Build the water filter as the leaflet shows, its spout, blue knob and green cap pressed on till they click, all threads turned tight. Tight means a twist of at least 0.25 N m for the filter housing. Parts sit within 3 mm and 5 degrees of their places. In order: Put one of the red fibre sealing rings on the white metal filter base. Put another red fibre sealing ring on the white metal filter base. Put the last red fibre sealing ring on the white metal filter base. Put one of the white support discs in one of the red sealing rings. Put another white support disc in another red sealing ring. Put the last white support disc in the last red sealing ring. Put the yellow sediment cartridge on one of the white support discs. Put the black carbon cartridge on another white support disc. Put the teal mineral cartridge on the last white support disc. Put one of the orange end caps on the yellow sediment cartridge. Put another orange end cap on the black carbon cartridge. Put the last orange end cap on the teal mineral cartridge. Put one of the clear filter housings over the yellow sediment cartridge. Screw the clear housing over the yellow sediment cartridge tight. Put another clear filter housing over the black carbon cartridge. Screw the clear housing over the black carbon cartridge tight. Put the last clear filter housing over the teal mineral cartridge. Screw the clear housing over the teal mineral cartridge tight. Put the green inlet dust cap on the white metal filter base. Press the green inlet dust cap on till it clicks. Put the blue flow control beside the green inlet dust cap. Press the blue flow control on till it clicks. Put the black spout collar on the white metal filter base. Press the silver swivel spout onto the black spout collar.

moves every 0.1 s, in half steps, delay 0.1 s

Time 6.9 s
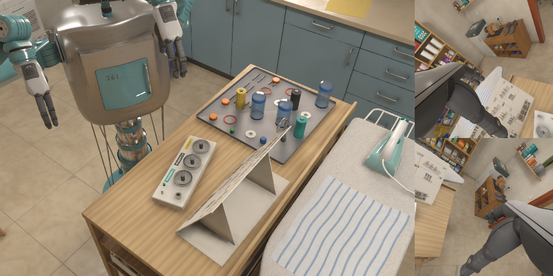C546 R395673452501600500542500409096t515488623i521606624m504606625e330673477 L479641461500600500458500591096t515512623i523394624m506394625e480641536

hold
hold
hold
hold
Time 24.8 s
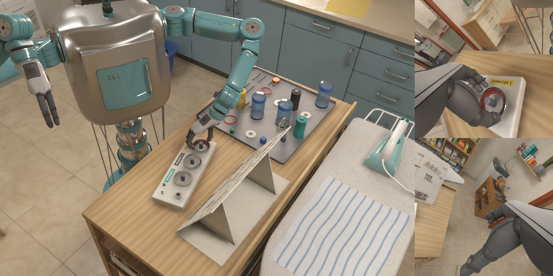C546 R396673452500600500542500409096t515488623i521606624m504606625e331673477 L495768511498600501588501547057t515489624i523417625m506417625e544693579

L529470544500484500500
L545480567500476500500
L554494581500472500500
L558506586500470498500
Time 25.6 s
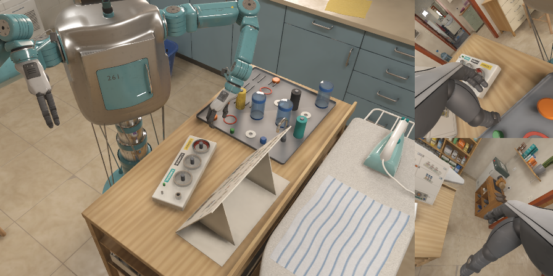C546 R396673452500600500542500409096t515488623i521606624m504606625e331673477 L514764540499600500567500575057t515489624i523417625m506417625e543691618

Re498500500 L558520584500472498500e451502593
L547532567502474498500e457506567
L529542542500480500500e480504531
L513538521500488500500e495500507
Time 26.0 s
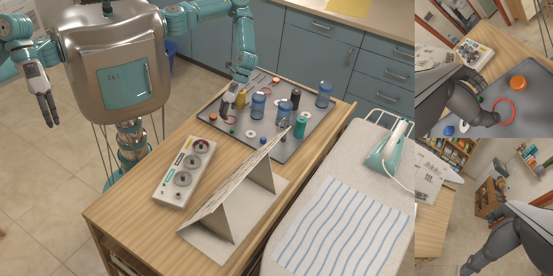C546 R395673452500600500542500409096t515488623i521606624m504606625e331673477 L525770555500600500551500586057t515489624i523417625m506417625e533691638

L505520507
hold
hold
hold
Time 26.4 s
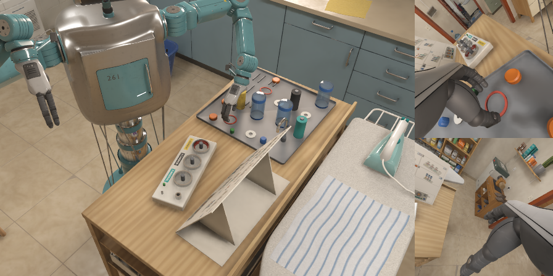C546 R395673452500600500542500409096t515488623i521606624m504606625e331673477 L526773557500600500548500588057t515489624i523417625m506417625e532691639

L500514498
L500528498502500498500
L500532498
L500524500
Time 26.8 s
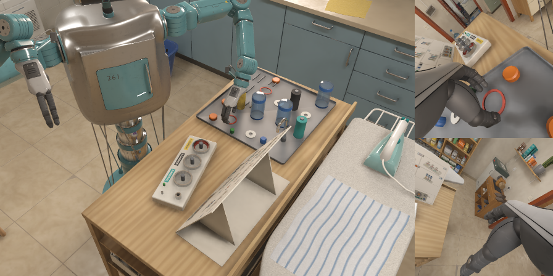C546 R396673452500600500542500409096t515488623i521606624m504606625e331673477 L526777557501600500548499588057t515489624i523417625m506417625e534691637

L498514500
L500504500
hold
Li501500501
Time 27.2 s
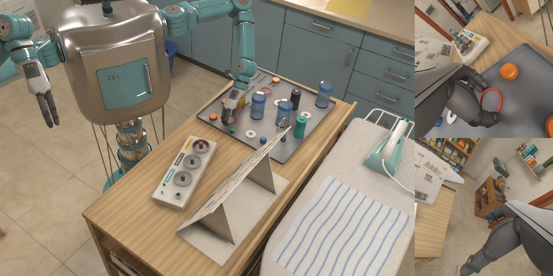C546 R395673452500600500542500409096t515488623i521606624m504606625e331673477 L526779557501600500548500588057t515489624i523417625m506418625e535691635

Lm500499501
Lt500493500i500506500m500505500
Lt500487500i500511500m500511500
Li500512500m500512500
Lt500499500i500500499m500499500
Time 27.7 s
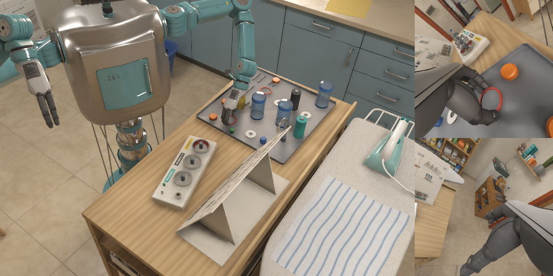C546 R395673452500600500542500409096t515488623i521606624m504606625e331673477 L526779556500600500548500588047t515484624i524423626m507422625e535691635

Lt501497499i500498499m500498499
hold
Lt501494499i500503500m500504499
Lt501493500i499505500
L498502500t501492500m500505500
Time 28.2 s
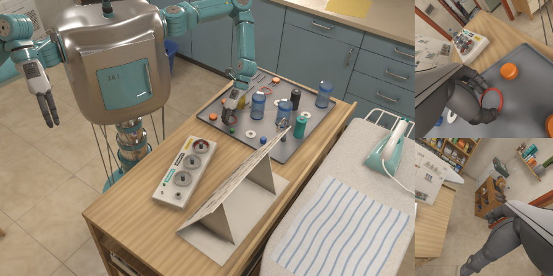C546 R395673452500600500542500409096t515488623i521606624m504606625e331673477 L526779557501600501548499588043t515481623i524423625m507423625e535691635

Lt501494500i500503500m500503500
Li500502500
Lt500494499i500502500m500503500
L500498500t500492499i500503500
L500490500t501491499m500504500
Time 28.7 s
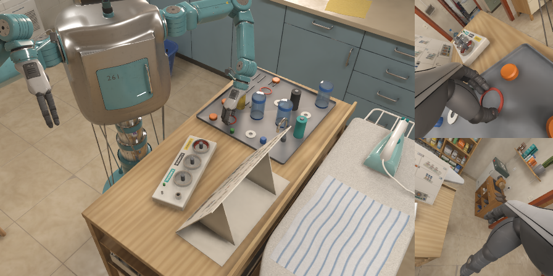C546 R395673452500600500542500409096t515488623i521606624m504606625e331673477 L526779556501600500548499588041t515481624i524425625m507424625e535691635

L496476491500504500500t501491499i500503500m500505499
L486460475500512500500t501490498
L474456453500518500500t501489498i499504499m500507498
L458462427500524500500
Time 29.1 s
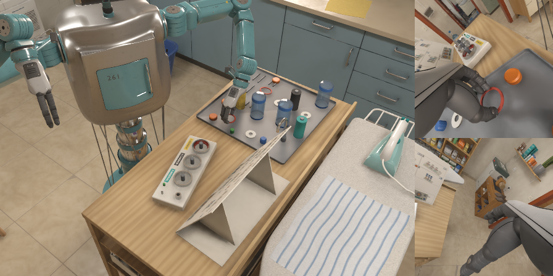C546 R395673452500600500542500409096t515488623i521606624m504606625e331673477 L525774554501600500551499586039t515479624i524426625m507423626e535691635

L447470411500526500500
L444474405500526500500
L444474405500528500500
L444474405500528502500e526488379
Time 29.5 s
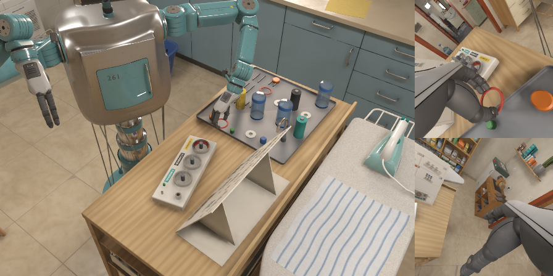C546 R396673452500600500542500409096t515488623i521606624m504606625e331673477 L515767537501600501566499575039t516479624i524426625m507423626e543691618

L444476405500528502500
L445476403498526500500
L442478404500526500500
L444480405500528500500
